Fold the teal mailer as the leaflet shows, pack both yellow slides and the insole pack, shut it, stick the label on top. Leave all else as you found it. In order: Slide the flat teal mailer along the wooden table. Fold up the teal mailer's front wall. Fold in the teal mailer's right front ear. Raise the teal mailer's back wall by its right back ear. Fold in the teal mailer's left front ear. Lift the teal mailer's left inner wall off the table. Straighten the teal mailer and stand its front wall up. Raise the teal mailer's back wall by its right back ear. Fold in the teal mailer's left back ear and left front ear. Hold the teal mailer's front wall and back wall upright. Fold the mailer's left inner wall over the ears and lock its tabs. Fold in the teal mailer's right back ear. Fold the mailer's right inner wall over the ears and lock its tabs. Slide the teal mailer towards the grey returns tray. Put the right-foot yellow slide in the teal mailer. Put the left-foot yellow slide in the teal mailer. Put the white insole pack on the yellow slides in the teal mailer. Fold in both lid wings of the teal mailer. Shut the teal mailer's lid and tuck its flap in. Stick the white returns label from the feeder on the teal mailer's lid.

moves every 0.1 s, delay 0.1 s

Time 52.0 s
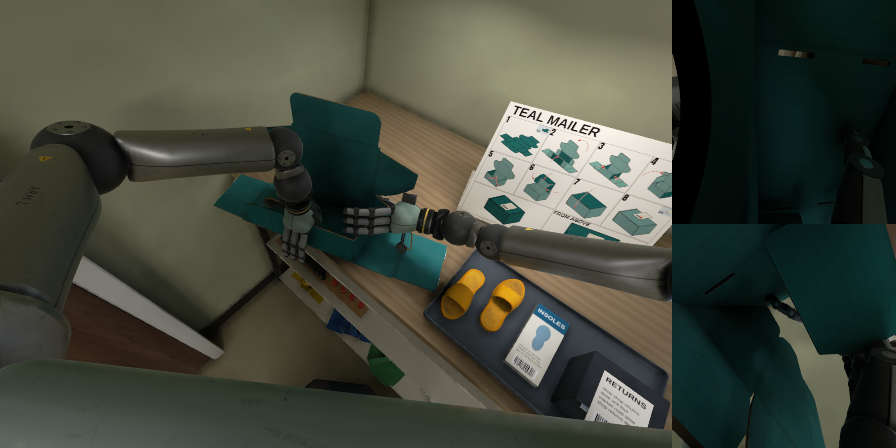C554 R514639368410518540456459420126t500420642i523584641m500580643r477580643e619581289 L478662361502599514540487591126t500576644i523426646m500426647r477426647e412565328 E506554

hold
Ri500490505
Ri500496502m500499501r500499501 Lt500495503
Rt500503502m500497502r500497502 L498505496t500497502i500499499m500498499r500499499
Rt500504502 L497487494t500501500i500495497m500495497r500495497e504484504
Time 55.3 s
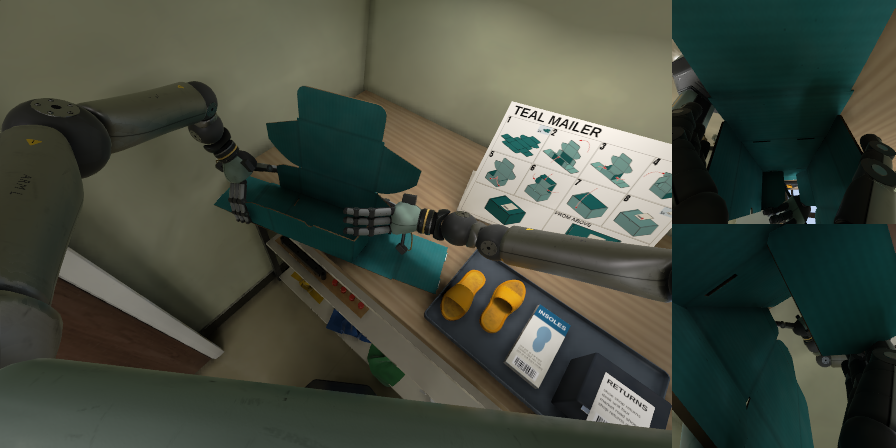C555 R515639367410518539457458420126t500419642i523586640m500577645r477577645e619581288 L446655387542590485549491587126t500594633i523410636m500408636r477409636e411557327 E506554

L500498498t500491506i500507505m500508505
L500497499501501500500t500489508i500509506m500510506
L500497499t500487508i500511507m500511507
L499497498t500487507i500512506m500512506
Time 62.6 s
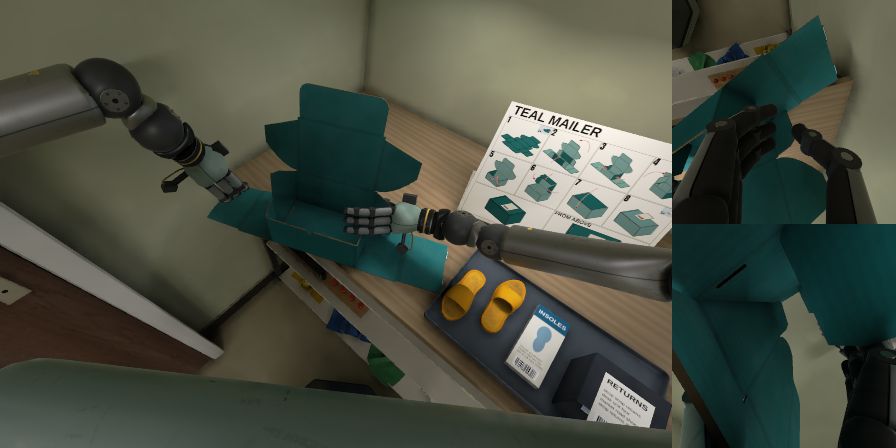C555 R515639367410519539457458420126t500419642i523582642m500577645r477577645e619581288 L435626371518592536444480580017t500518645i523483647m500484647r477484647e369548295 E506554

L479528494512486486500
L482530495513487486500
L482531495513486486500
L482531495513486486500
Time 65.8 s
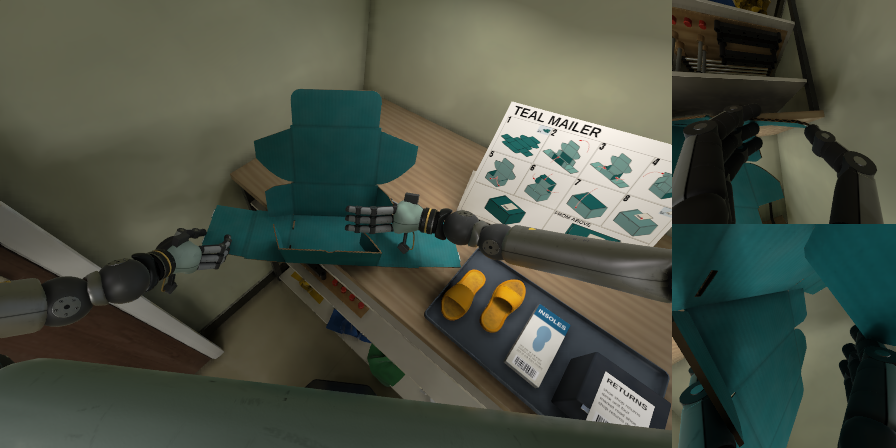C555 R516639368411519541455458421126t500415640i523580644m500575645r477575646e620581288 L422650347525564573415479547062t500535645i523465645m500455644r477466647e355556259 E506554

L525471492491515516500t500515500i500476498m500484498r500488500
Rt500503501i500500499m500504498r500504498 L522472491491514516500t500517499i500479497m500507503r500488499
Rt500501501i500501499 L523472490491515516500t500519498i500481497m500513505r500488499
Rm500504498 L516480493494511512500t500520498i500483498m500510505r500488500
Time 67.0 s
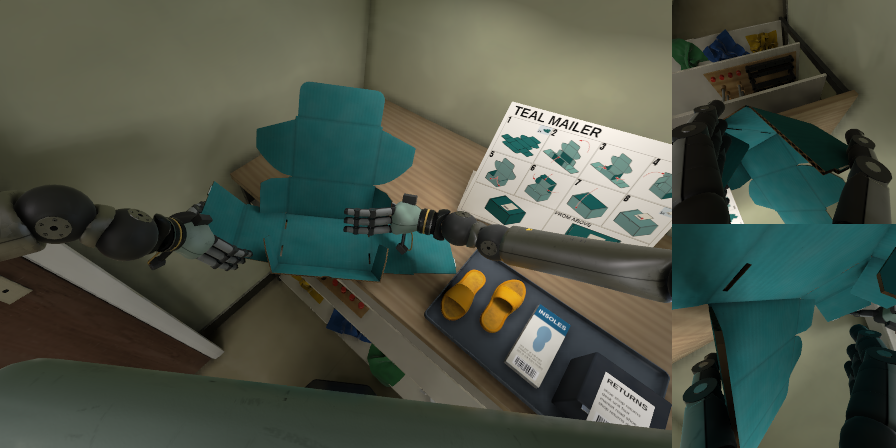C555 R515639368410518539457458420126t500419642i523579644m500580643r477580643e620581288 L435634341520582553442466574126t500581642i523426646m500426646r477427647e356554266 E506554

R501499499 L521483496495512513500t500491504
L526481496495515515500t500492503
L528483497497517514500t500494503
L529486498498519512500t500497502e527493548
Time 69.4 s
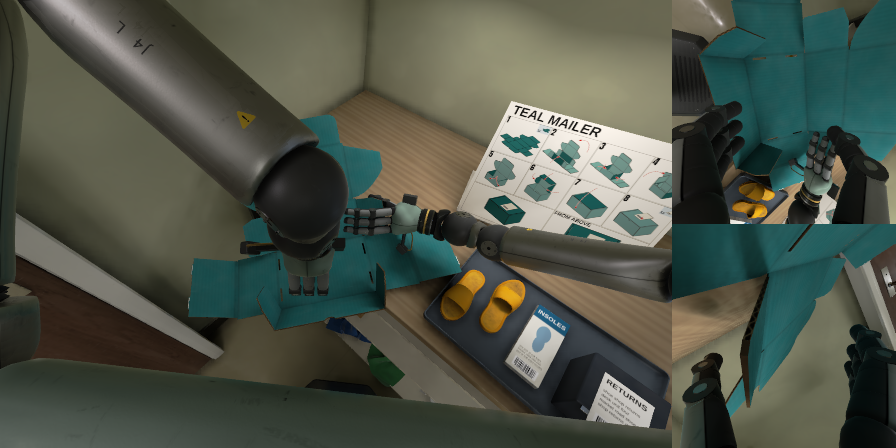C555 R515639367410518540457458420126t500418641i523579644m500580643r477580643e619581288 L488616315492594533497466594097t500560645i523446646m500445647r477446646e440503319 E506554

L524507471499487502500t500493500i500512500m500512500r500512500e552502489
L514508483499492501500t500492500i500512500m500512500r500512500e529507497
L504508494t500490500i500512500m500512500r500512500
L499508500t500490500i500512500m500511500r500512500
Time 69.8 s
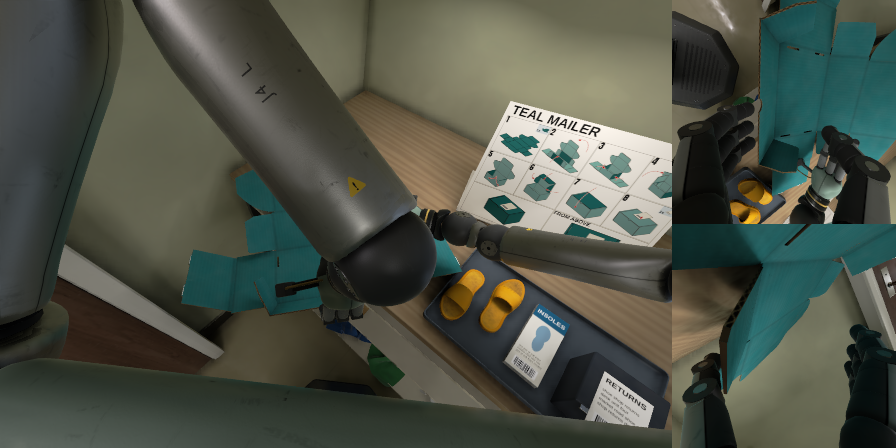C555 R514639368410518540456458420126t500418641i523579644m500580643r477580643e618581288 L496619306484593532483466592077t500553645i523460646m500459647r477460646e464501314 E506554

L498508502t500489500i500512500m500512500r500512500
L497509502t500490500i500505500m500510500r500505500
L497510502t500490500i500505500m500505500r500505500
L498509502t500489500i500503500m500504500
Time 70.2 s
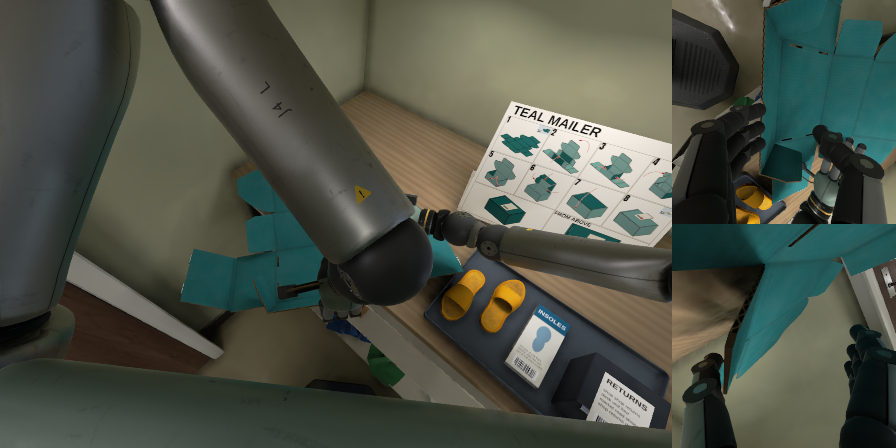C555 R515639367410518540456458420126t500418641i523579644m500580643r477580643e619581288 L496623307484594531483466593053t500542645i523471647m500471647r477471647e466504316 E506554

L498509503t500489500
L497510503t500498500
L497510503t500491498i500506499m500506499r500506499
L497509502t500498500i500501500m500501500r500501500
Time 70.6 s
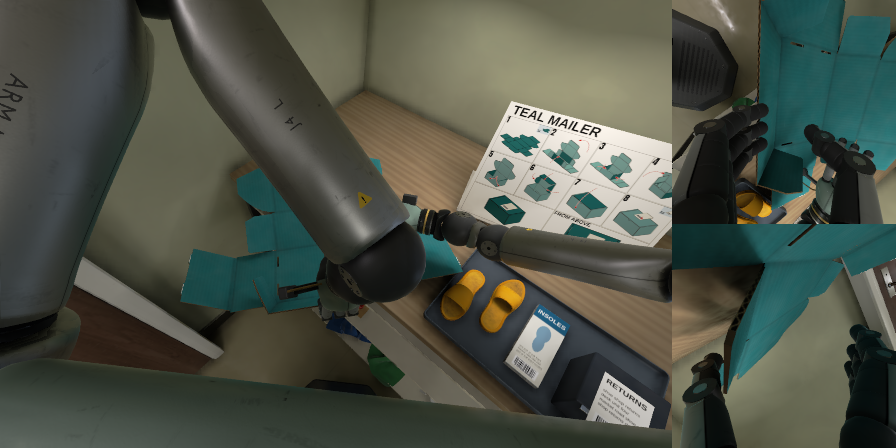C555 R515639367410518540456458420126t500418641i523579644m500580643r477580643e619581288 L496628309484594531483466593042t500533645i523474647m500474647r477474646e467508317 E506554

L497509502t500497500
L497509502t500493499i500501500m500502500r500502500
L497510502t500497500i500498500m500498500r500498500
L498510503t500498500
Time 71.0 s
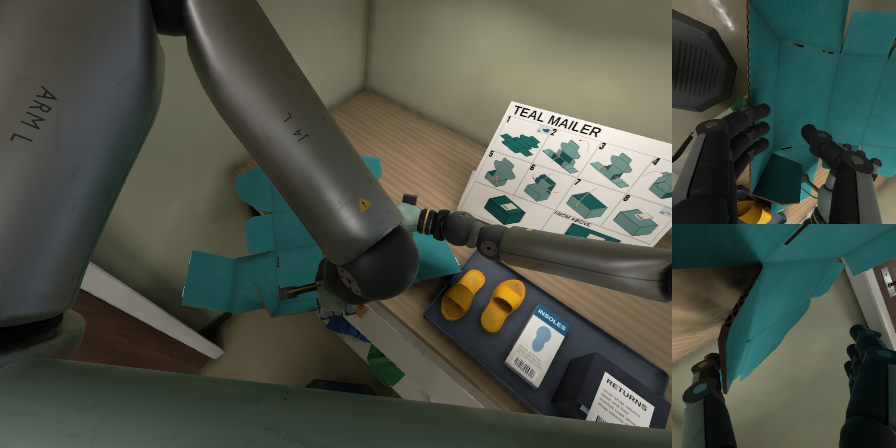C555 R515639367410518540456458420126t500418641i523579644m500580643r477580643e619581288 L495632310484594531483466593034t500528644i523476646m500476647r477476646e467511319 E506554

L498509502m500498500
L498505501
hold
hold
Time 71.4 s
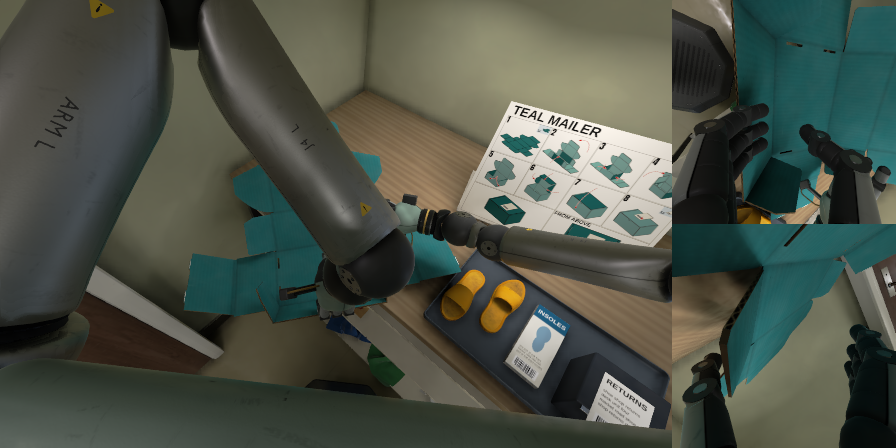C555 R515639367410518540456458420126t500418641i523579644m500580643r477580643e619581288 L494635311484594531484466593036t500527645i523474646m500474647r477474646e468514320 E506554

Lt500499500i500501500m500502500r500501500
Lt500496500i500504500m500505500r500504500
hold
Lt500496500i500504500m500505500r500504500
Lt500496500i500504500m500505500r500504500
Lt500496500i500504500m500505500r500504500
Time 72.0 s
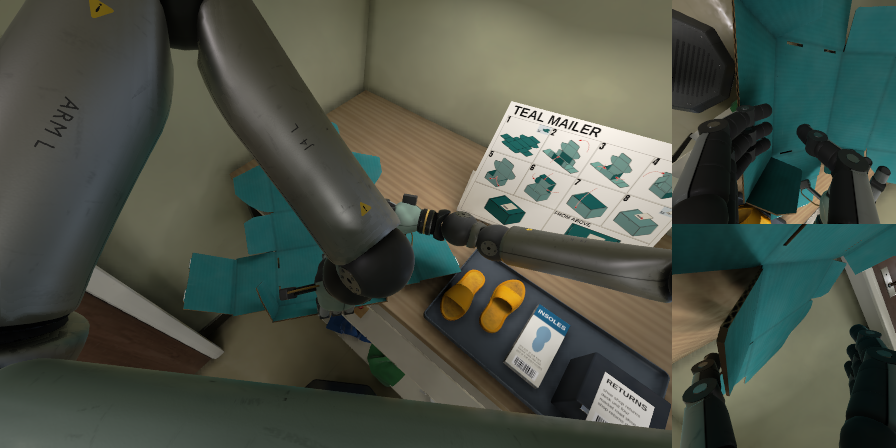C555 R515639367410518540456458420126t500418641i523579644m500580643r477580643e619581288 L494635311484594531484466593027t500524645i523478646m500479647r477478646e468514320 E506554

Lt500496500i500504500m500505500r500504500
Lt500496500i500504500m500505500r500504500
Lt500496500i500504500m500505500r500504500
Lt500496500i500504500m500505500r500504500
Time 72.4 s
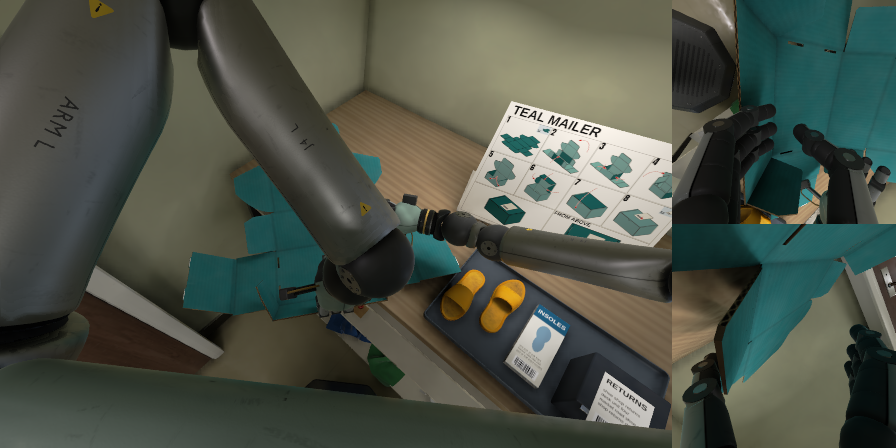C555 R515639367410518540456458420126t500418641i523579644m500580643r477580643e619581288 L494635311484594531484466593017t500519645i523482646m500485647r477482646e468514320 E506554

Lt500496500i500504500m500505500r500504500
Lt500496500i500504500m500505500r500504500
Lt500496500i500504500m500505500r500504500
Lt500496500i500504500m500505500r500504500
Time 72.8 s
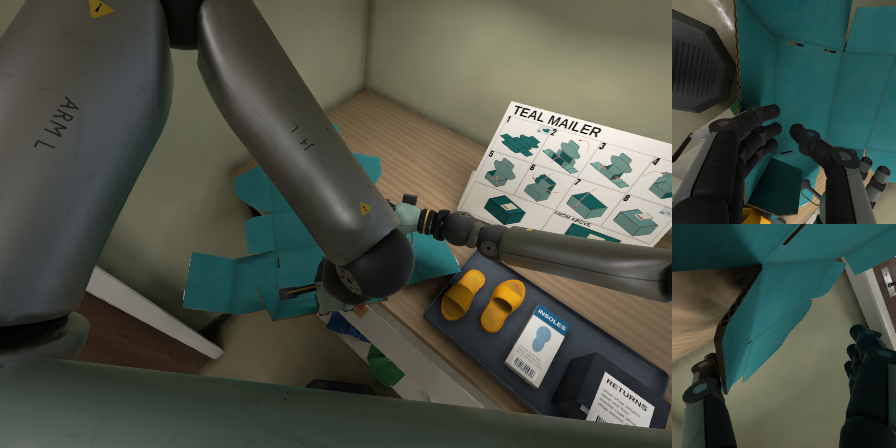C555 R515639367410518540456458420126t500418641i523579644m500580643r477580643e619581288 L494635311484594531484466593007t500515645i523487646m500490647r477487646e468514320 E506554

Lt500496500i500504500m500505499r500504500
Lt500496500i500505500m500503499r500504500
Lt500496500i500505500m500502500r500504500
Lt500496500i500505500r500505500
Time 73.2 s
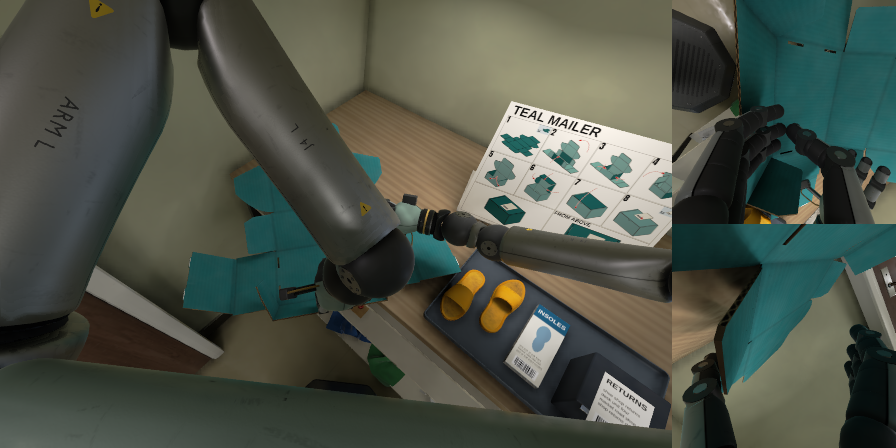C555 R515639367410518540456458420126t500418641i523579644m500580643r477580643e619581288 L494635311484594531484466593000t500511645i523492646m500495646r477491646e468514320 E506554

Lt500496500
Lt500499500i500501500r500499500
Lt500494497i500503499m500505498r500502499
Lt500496498i500501499m500504498r500501499
hold
Lm500503499r500501500
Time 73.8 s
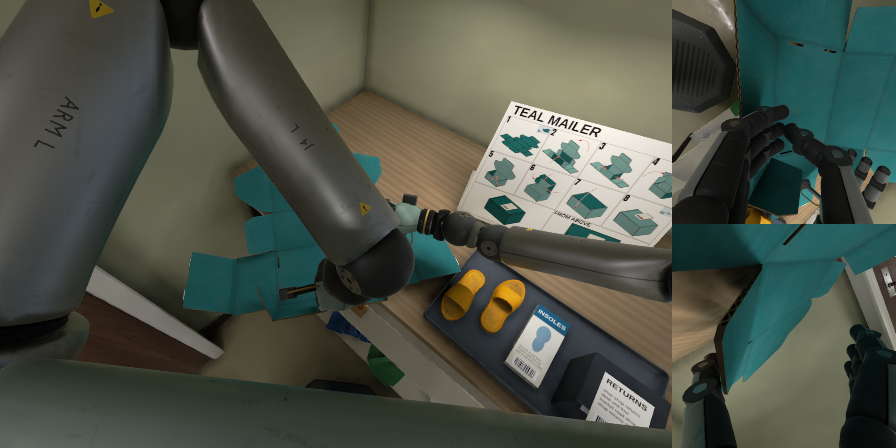C555 R515639367410518540456458420126t500418641i523579644m500580643r477580643e619581288 L494635311484594531484466593000t500508644i523496646m500494647r477495646e468514320 E506554

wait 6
L498500499
hold
L498499499
hold
hold
L499499495t500498499
L500499492501500499500t500504500i500493501m500496499r500493501
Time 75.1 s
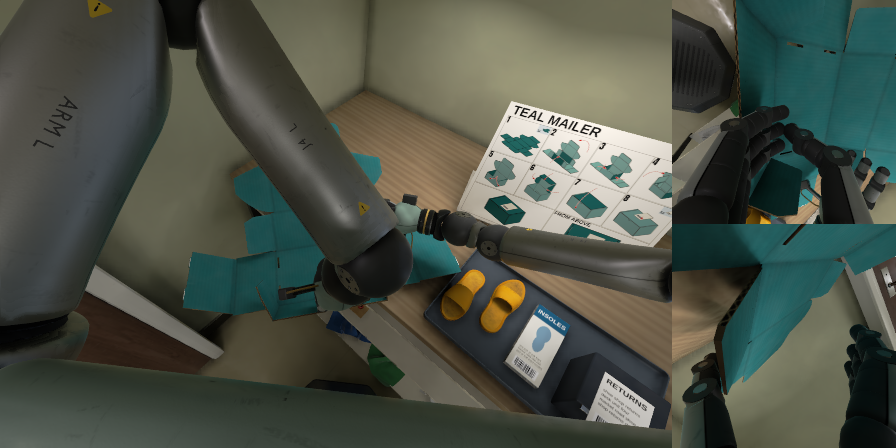C555 R515639367410518540456458420126t500418641i523579644m500580643r477580643e619581288 L494635311484594531483466593000t500508644i523496646m500494647r477496646e468514320 E506554

L500498490t500516501i500483502m500484500r500484501
L500498491501499499500t500520501i500479501m500477500r500479501
L501498491t500522500i500477500m500482500
L501498491501500500500m500485500r500484500
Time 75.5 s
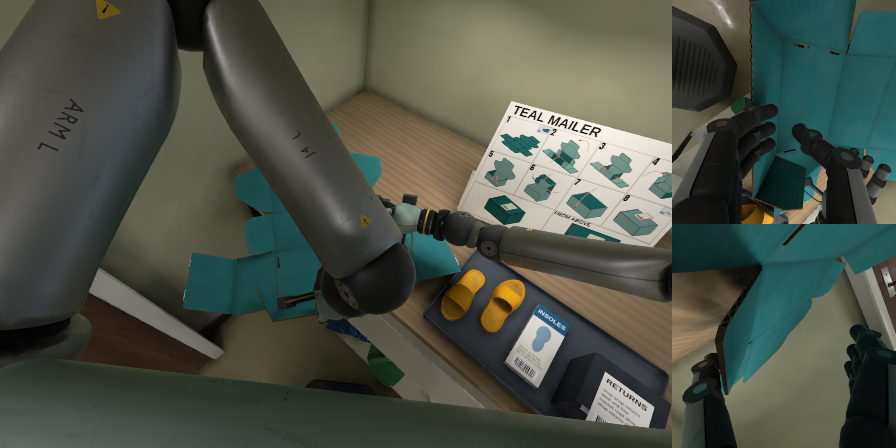C555 R515639367410518540456458420126t500418641i523579644m500580643r477580643e619581288 L494634308485593533482465592025t500522645i523481647m500479647r477480647e470514320 E506554

L500498491501500500500e508496495
L500498491501499499500e508497494
L500498490t500502500e507500496
L500498490501500499500
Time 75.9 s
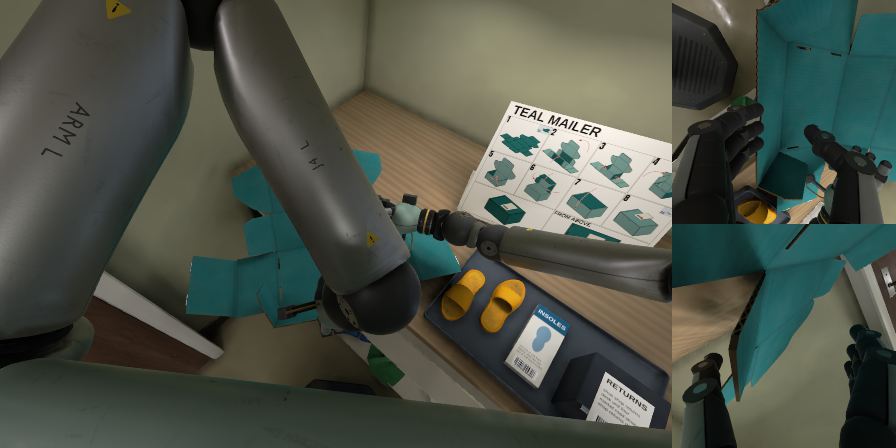C555 R515639367410518540456458420126t500418641i523579644m500580643r477580643e619581288 L495634304485593534482464591047t500533645i523468646m500468647r477468647e474513317 E506554

L500498491
L500498492501500500500
L500499492501499500500
L500502492
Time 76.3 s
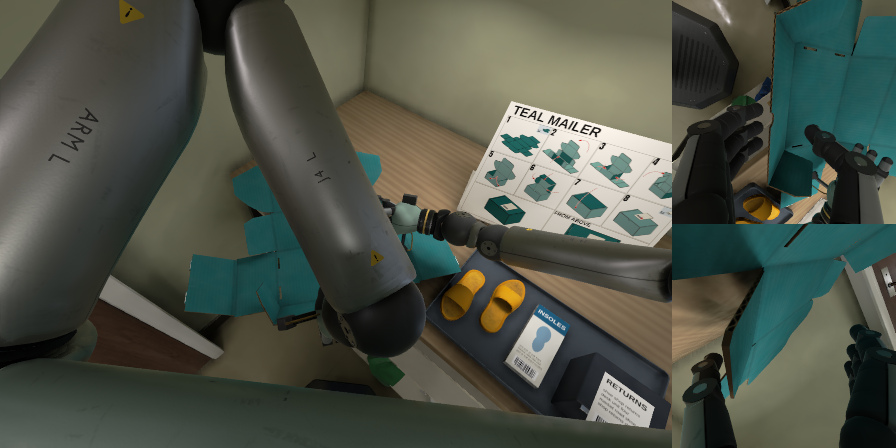C555 R515639368410518540456458420126t500418641i523579644m500580643r477580643e619581288 L496633301486593535481463591048t500534645i523468646m500468647r477468647e477513316 E506554

L500510496501500499500
L499518501t500498500i500501500m500503500r500502500
L498520505500500500500t500495500i500505500m500506500r500506500
L497518507
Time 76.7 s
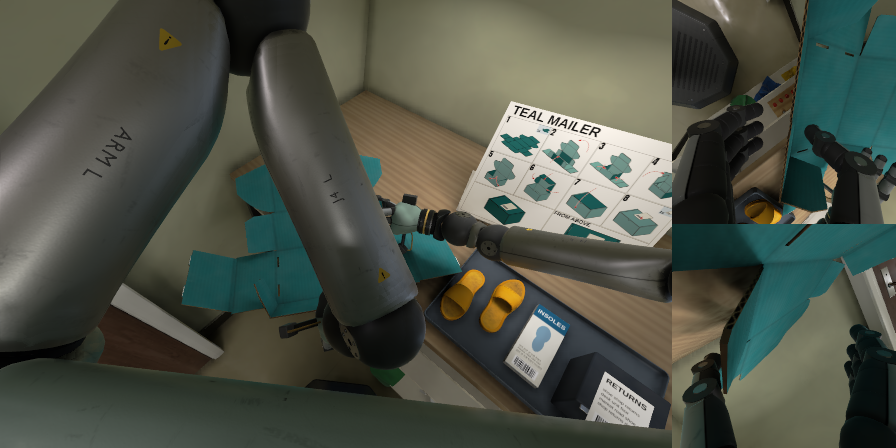C555 R515639368410518540456458420126t500418641i523579644m500580643r477580643e619581288 L496639300486592536481462591046t500533645i523468646m500469647r477468647e481517316 E506554

L496516509t500495500i500505500e493519511
L496514508i500501500m500502499e489523514
L497509505t500493499i500503500m500504499r500504499e491517510
Lt500499500i500501500m500501500r500501500
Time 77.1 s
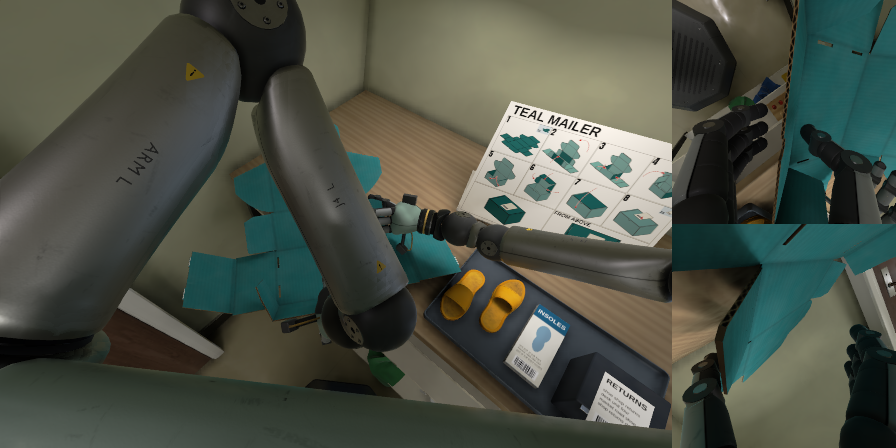C555 R515639367410518540456458420126t500418641i523579644m500580643r477580643e619581288 L495645304486593535481463591036t500528645i523473646m500474647r477473647e479525320 E506554

Lm500499500
Lr500499500
Lt500499500i500501500m500502500r500502500
Lt500496500i500505500m500505500r500505500
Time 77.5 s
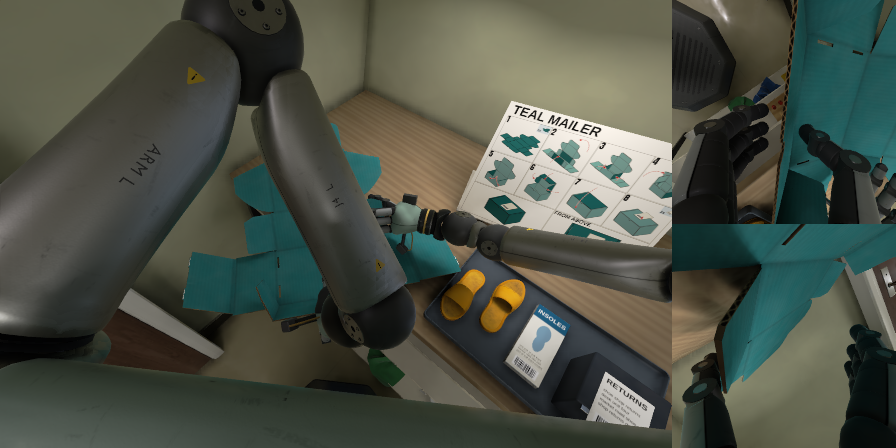C555 R515639367410518540456458420126t500418641i523579644m500580643r477580643e619581288 L495646304486592535481462591035t500527645i523474646m500474646r477474647e478526321 E506554

hold
Lt500496500m500505500r500505500
Lt500496500i500505500m500505500r500505500
Lt500496500m500505500r500505500
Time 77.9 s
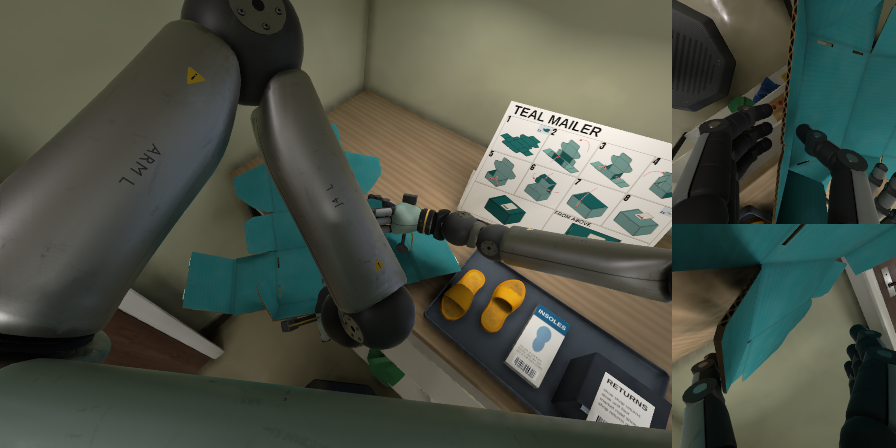C555 R515639367410518540456458420126t500418641i523579644m500580643r477580643e619581288 L495646304486592535481462591026t500523645i523479646m500480647r477480647e479526320 E506554

Lt500496500i500504500m500505500r500505500
Lt500496500i500505500m500505500r500505500
Lt500496500m500505500r500505500
Lt500496500i500505500m500505500r500505500
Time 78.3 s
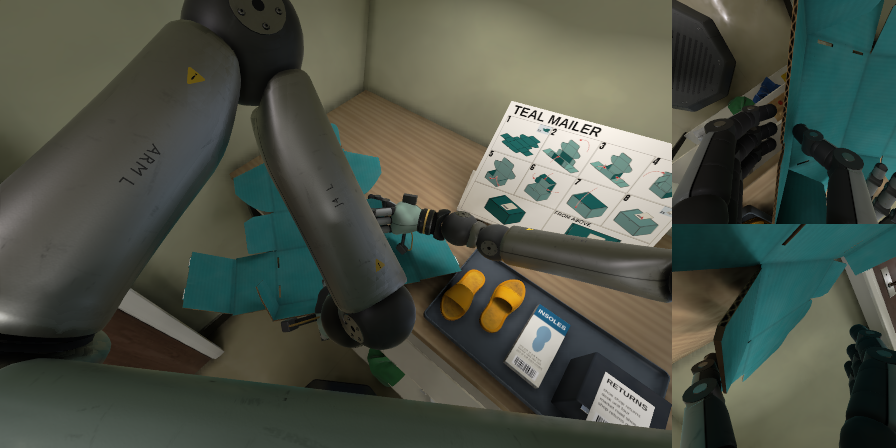C555 R515639367410518540456458420126t500418641i523579644m500580643r477580643e619581288 L495646304486592535481462591016t500519645i523484646m500485647r477485647e478526320 E506554

Lt500496500i500505500m500505500r500505500
Lt500496500i500505500m500505500r500505500
Lt500496500i500505500m500505500r500505500
Lt500496500i500505500m500505500r500506500
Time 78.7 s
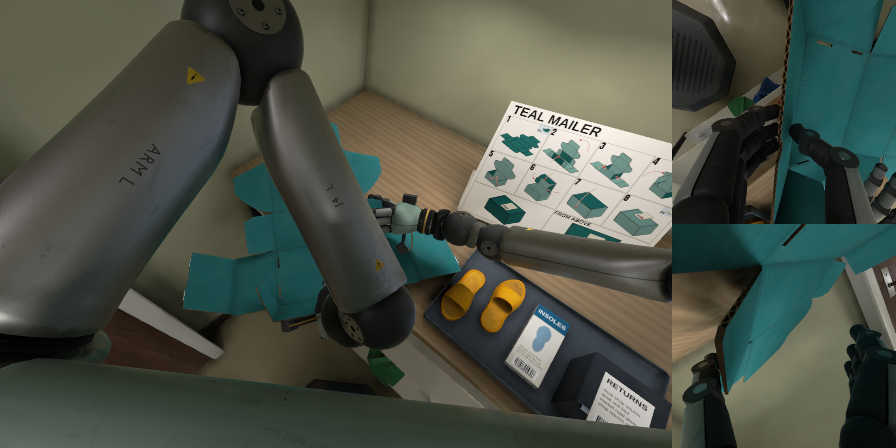C555 R515639367410518540456458420126t500418641i523579644m500580643r477580643e619581288 L495646304486592535481462591006t500515645i523489647m500491647r477491647e479526320 E506554

Lt500496500i500505500m500505500
Lt500496500i500505500m500503500
Lt500496498i500501499m500502498r500503498
Lt500488494i500505497m500506496r500507496
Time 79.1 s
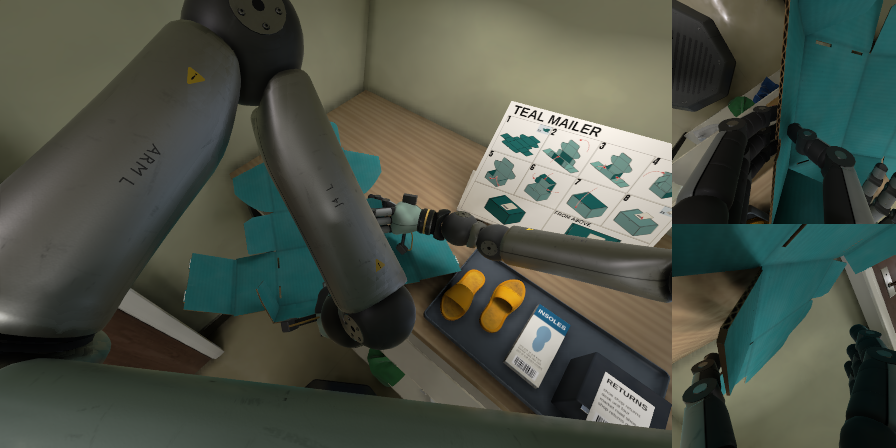C555 R515639367410518540456458420126t500418641i523579644m500580643r477580643e619581288 L495646304486592535481462591000t500512645i523494647m500494647r477494647e479526321 E506554

Lt500480489i500509495m500511494r500511494
Lt500479488i500510495r500512494
Lt500480489m500511495
hold
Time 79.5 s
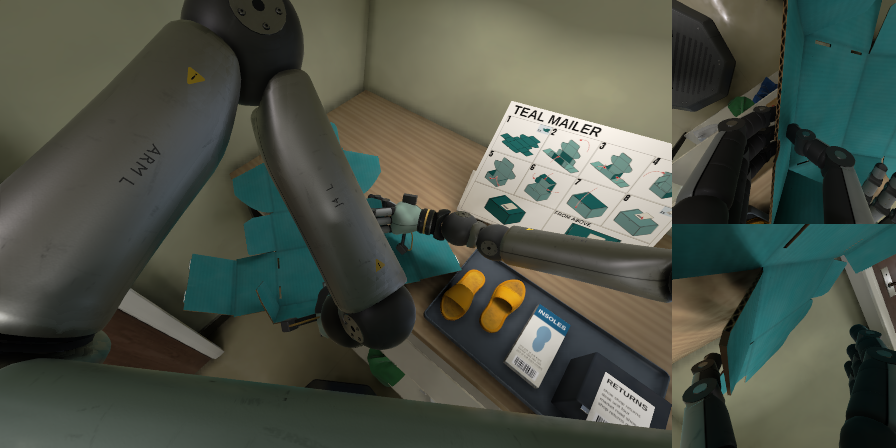C555 R515639367410518540456458420126t500418641i523579644m500580643r477580643e619581288 L495646304486592536481462591000t500510644i523494646m500495646r477495646e479526320 E506554

Lt500481490
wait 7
R511494494
R523488488t500502501i500498501m500499501r500499501
R530483485t500505503i500495503m500495503r500495503
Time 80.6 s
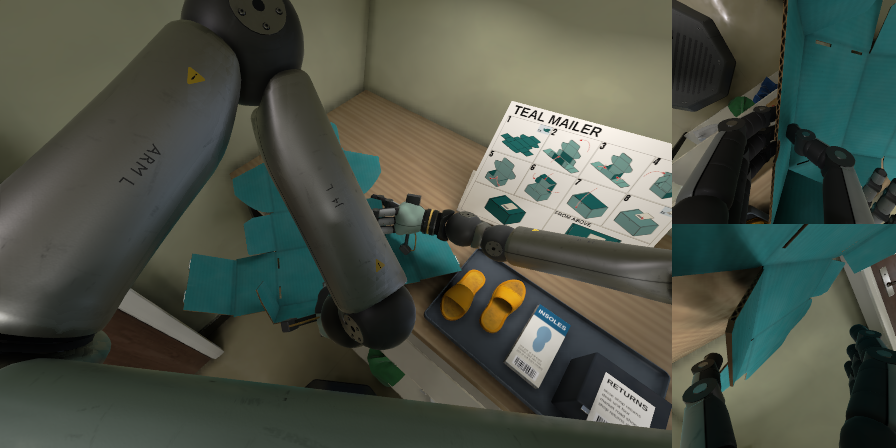C555 R518638366410518540456458420126t500418641i523579644m500580643r477580643e621580286 L495646304486592535481462591000t500510644i523494646m500495646r477495646e479526320 E506554

R530479485t500509503i500491503m500492503r500492503 L499499501
R531471485t500511503i500489503m500489503r500489503 L495499510500502500500
R530466484500500499500t500509502i500489501m500488501r500489501 L491500521500504500500
R520472485499499494500i500490500m500489500r500490500 L488500526500505500500
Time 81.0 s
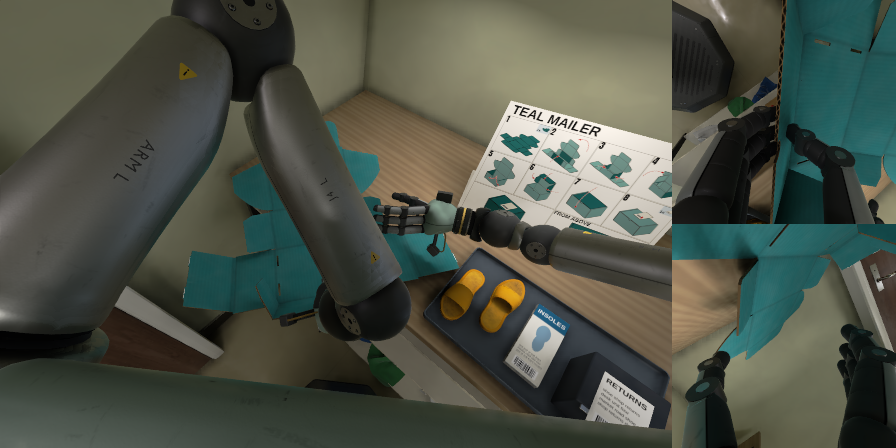C555 R532627360410519540456459420125t500428645i523570647m500571647r477571646e630572277 L493645307486592536483462591000t500510644i523494646m500495646r477496646e476526322 E506554

R509480486498499488500t500502500i500490500m500490500r500490500 L487499526500506499500
R501487487498499483500t500503500i500490500m500490500r500490500e507473494 L486499525500508499500
R497492488497498479500t500506500i500489500m500490500r500489500e503471502 L485499526501510500500
R494494489497498477500t500510500i500489500m500489500r500488500e499476508 L485499525501511500500
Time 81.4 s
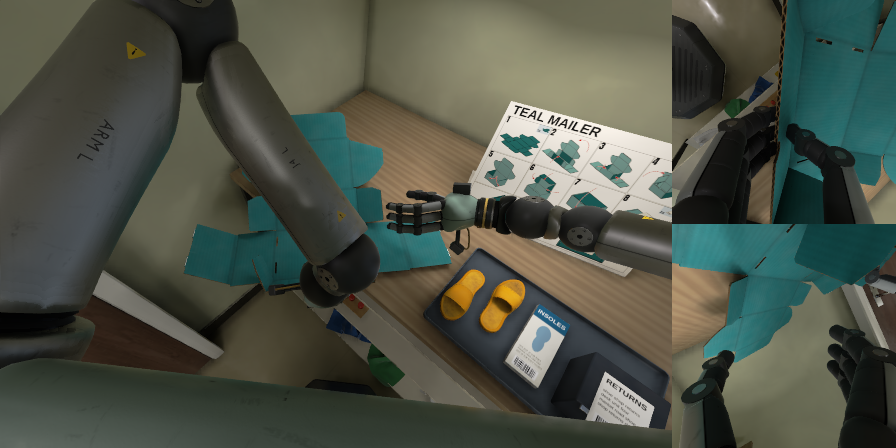C555 R536620354415537539449466421108t500432645i523557647m500557647r477558647e637561268 L488646318490593537492463592000t500510644i523494645m500495646r477495646e463524326 E506554

R493495488497498476500t500511500i500489500m500489500r500488500e496478512 L485499525500511499500e455501508
R492496487496499476500t500510499i500489500m500488500r500488500 L485499523500512499500e446509509
R491496488497499477500t500510499i500489500m500489500r500489500 L483499522500513500500e442514507
R493497492498499483500t500510499i500496500m500495500r500495500 L483499520500513500500e442515503
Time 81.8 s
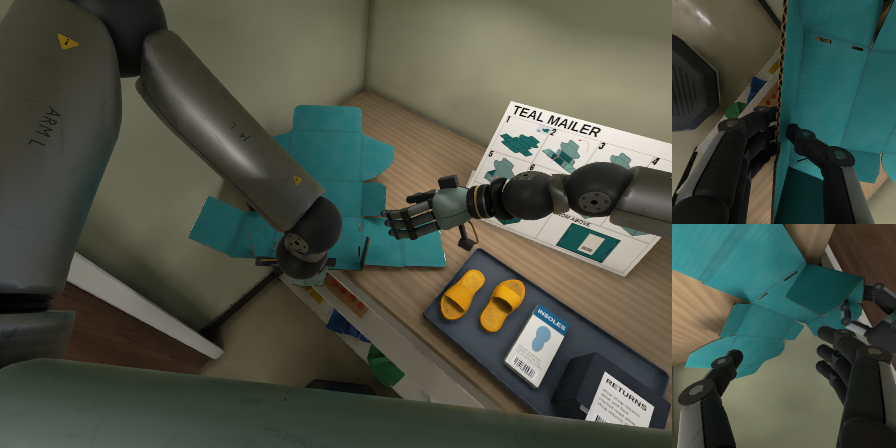C555 R534619349433565535441482421084t500443645i523544647m500544647r477544646e636551273 L482646329497593538508463592000t500510644i523494645m500495646r477495646e445524329 E506554

R496497495498499489500t500510500i500495500m500495500r500495500 L484499519501513499500e443514498
Rt500511500 L485499517501513499500e445515494
Rt500507500i500500499m500499500r500499500 L485498516501513500500e445516491
Rt500505500i500496500m500496500r500496500 L486499515500513500500e450520489
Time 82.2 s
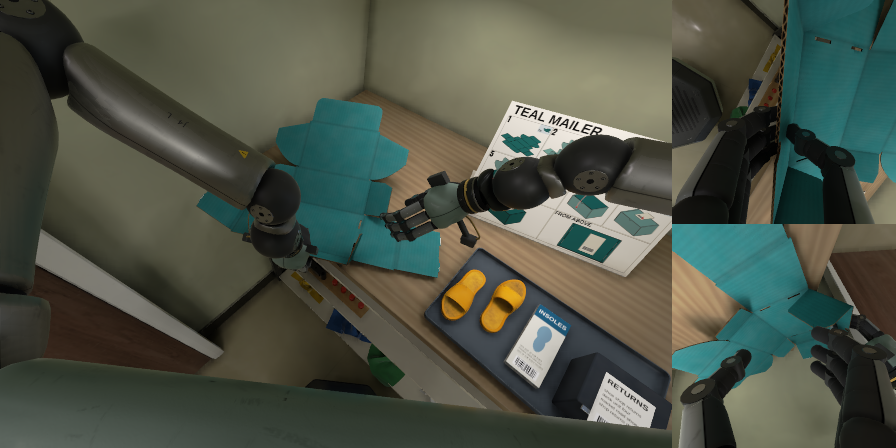C555 R533619347442574533440488421067t500453645i523539647m500539647r477539646e633545278 L476645337504592538526462589000t500510644i523495645m500495646r477495646e422530328 E506554

Rt500501500i500499500m500499500r500499500 L486500513500513500500e455518487
R499500499t500503500i500499500 L491499508e471511490
Ri500499500m500499500r500499500 L497499502e489505496
Rt500511499i500495499m500495499r500495499 L500499499500501500500
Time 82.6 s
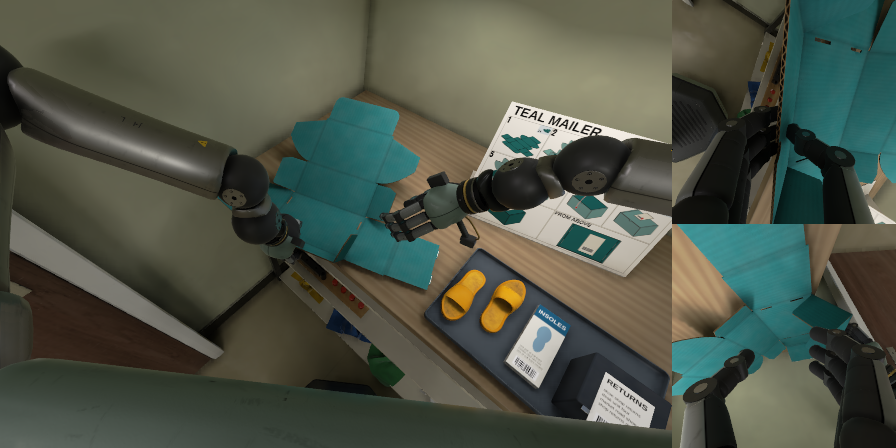C555 R533619347442574533440488421063t500456645i523537647m500537647r477537647e633545278 L472646342509592537537462585000t500510644i523495645m500495646r477495646e405536324 E506554

Rt500501500i500501500m500501500r500501500
Rt500502500i500501500m500501500r500501500
Ri500503500m500503500r500503500
Rr500502500
R498499499i500501500
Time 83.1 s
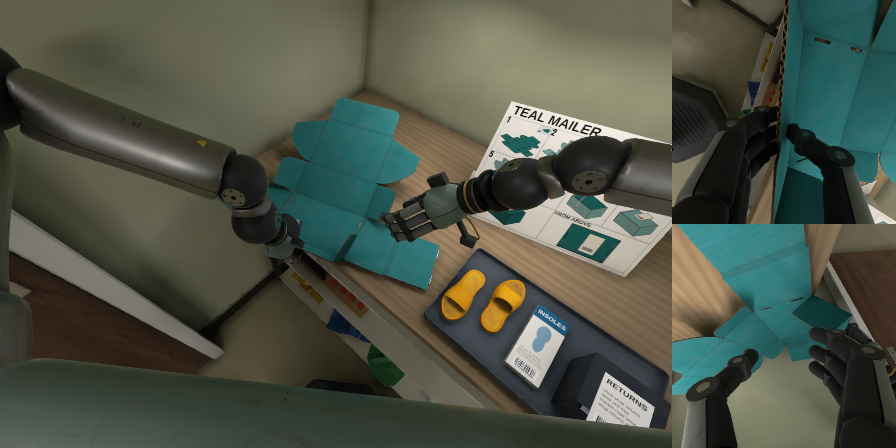C555 R533619347442574533440488421059t500461645i523537646m500537647r477537646e633545278 L472646342509592537538462584000t500510644i523495645m500495646r477495646e404537323 E506554

R497498499 Li500508497m500511495r500513494
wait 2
R499499499
hold
R498500501500500499500 Lt500484492i500507497m500509496r500510495
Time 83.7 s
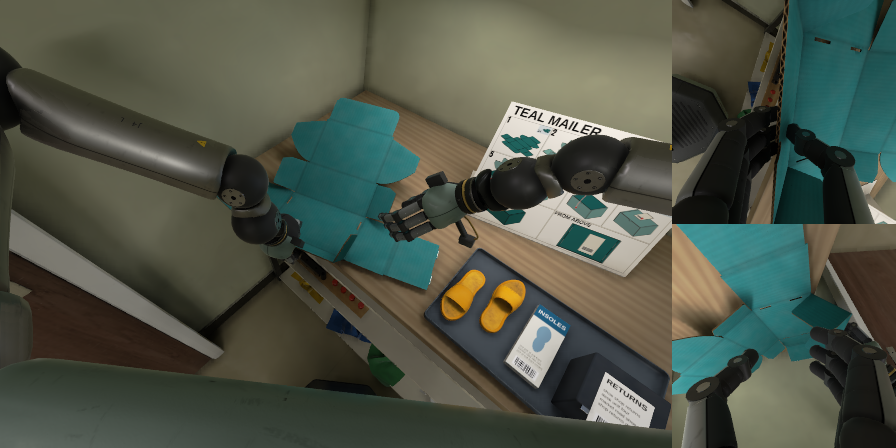C555 R533619347442574533440488421059t500461645i523538646m500538646r477538646e633545279 L472646342509592537538462584000t500510644i523494645m500495646r477496646e404537323 E506554

R486505514499500496500 Lt500494497i500503499m500504498r500504498
R472511530498499493500 Lt500501500i500499500m500499500r500499500
R464515539497499491500
R463515540496499491500 Li500499500m500499500r500499500
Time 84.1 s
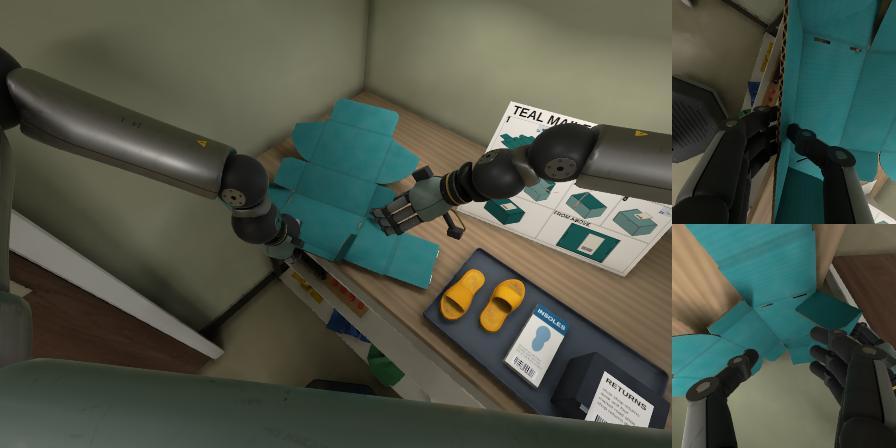C555 R527621354445578531440490421059t500461645i523538646m500538646r477538646e625545290 L472645342509592537538462584000t500511644i523494646m500494646r477495647e403537324 E506554

R464516537497499491500e443494547 Lt500501500i500499500m500499500r500499500
R467519531497499491500 Lt500502500i500497500m500498500r500498500
R472528521 Lt500507500i500492500m500491500r500492499
R476538511500500498500 L501499498t500512500i500489500m500488500r500487499
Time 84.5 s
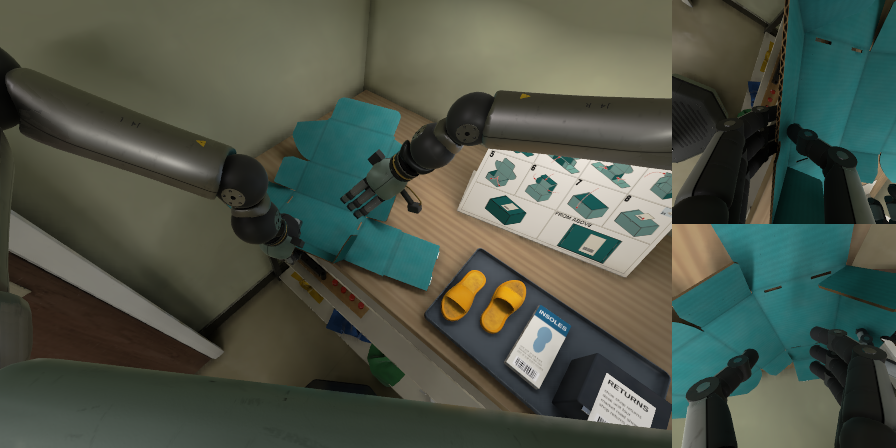C555 R512629369455586525440493420059t500461645i523538646m500538646r477538646e602543309 L472646342510592537538462584003t500513644i523492646m500492646r477493647e404536323 E506554

R481543505 Lt500514501i500487501m500486500r500485500
R484543501 Lt500514501i500486501m500486501r500485501
R489535499 Lt500513501i500486501m500487501r500486501
R493525498 Lt500513500i500487500m500487500r500487500
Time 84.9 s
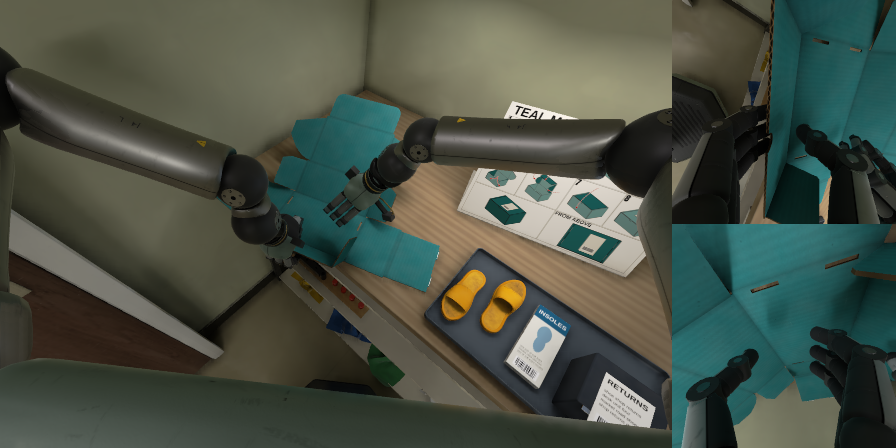C555 R502647373457587525440493420059t500461645i523538646m500538646r477538646e590554315 L472646342510592537538462584029t500525645i523479646m500479646r477479646e404536323 E506554

R497516498 Lt500513500i500487500m500487500r500488500
R500509499 Lt500514500i500488500m500487500r500488500
R502506499 Lt500514500i500488500m500488500r500488500
R502507499i500500501 Lt500514500i500488500m500488500r500488500
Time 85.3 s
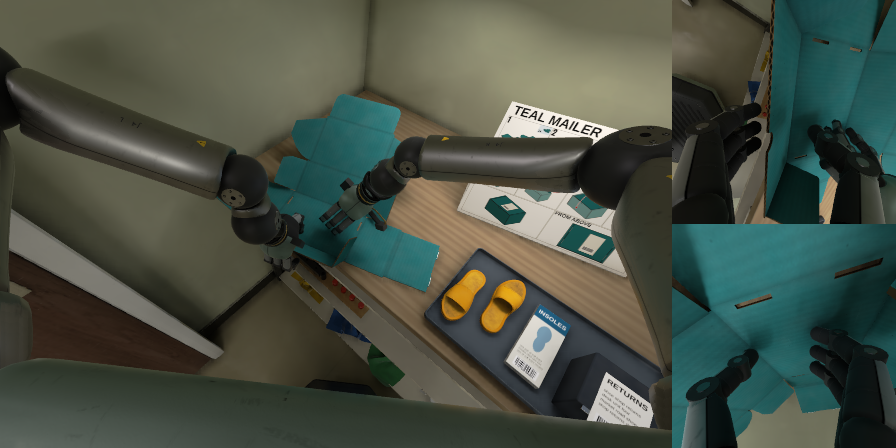C555 R500654374457587525440493420059t500461645i523538646m500538646r477538646e587559316 L472645342510592537538462584057t500539645i523464647m500464647r477464647e404536324 E506554

Re497501501 Lt500513500i500488500m500488500r500488500
Ri500500502 Lt500513500i500488500m500488500r500488500
Lt500513500i500488500m500488500r500488500
Lt500512500i500488500m500488500r500488500
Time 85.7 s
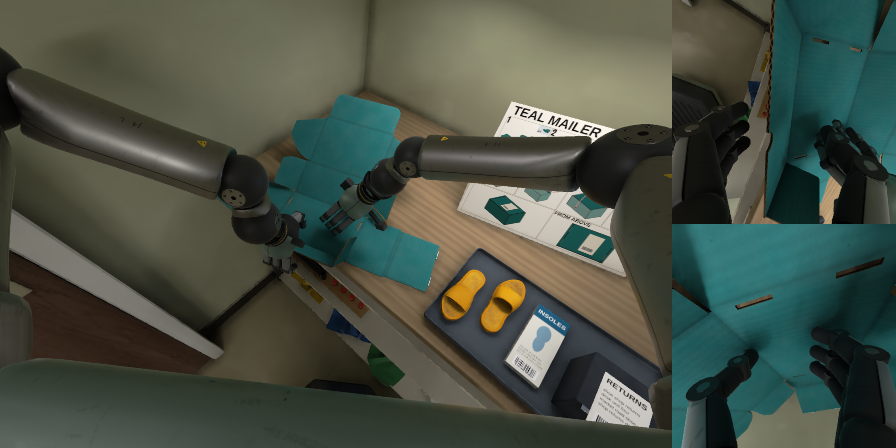C555 R500654374456587524440492420059t500461645i523539645m500538646r477538646e587558316 L472646342510592537538462584086t500553645i523450647m500450647r477450647e404537324 E506554

Ri500499502 Lt500511500i500488500m500488500r500488500
Lt500513499i500488499m500488499r500488499
Ri500499503 L499502503502500498500t500510500i500488499m500488499r500491500
L498504507504501497500t500510499i500490500m500491500r500492500
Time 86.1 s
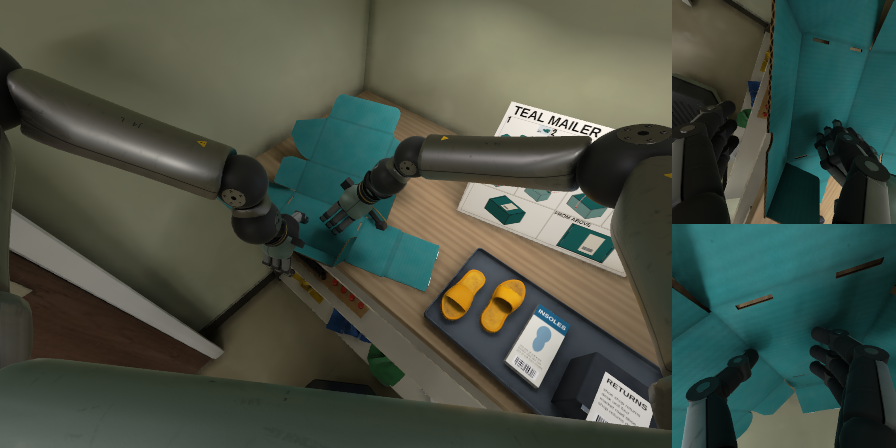C555 R500654374456587524440492420059t500461645i523539646m500538646r477538646e587558317 L472646342510592537538462584114t500567645i523436647m500435647r477436647e404537324 E506554

L497506509505501497500i500494500m500494500r500494500
Ri500498502 L497505510506500496500t500503500e483516493
R501507498 L498505510505500496500e480520491
L497505510505501496500e478520489
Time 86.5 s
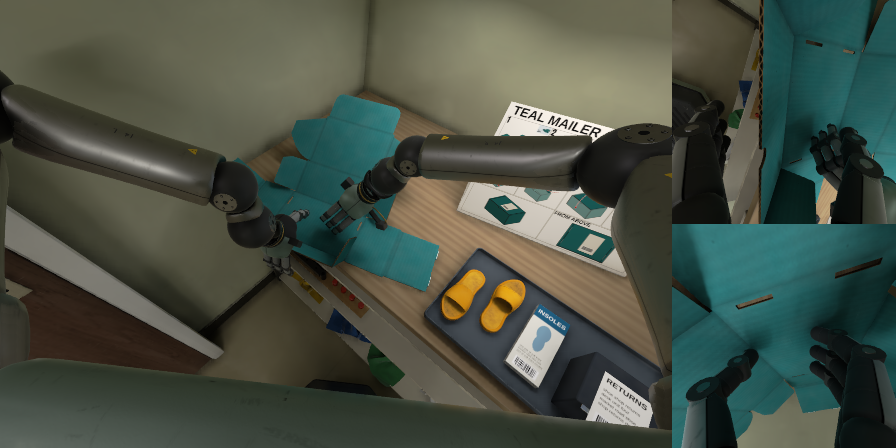C555 R500654374456587524440492420059t500461645i523539647m500538646r477538646e587558317 L471648346514589543537455581126t500576645i523426647m500426647r477427647e398541322 E506554

L497505509506501496500t500499500
L498506509506501496500
L499505509505501496500
L498505509505500496500e484516488
